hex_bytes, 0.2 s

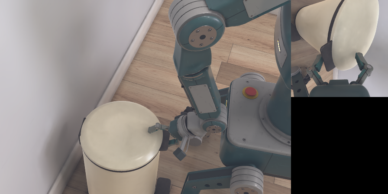R 81 1027 692, -70 70 12, -69 -71 10, 70. Camera 1390, 3 77 64, 100 -4 0

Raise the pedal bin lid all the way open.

7FD898793803812811009
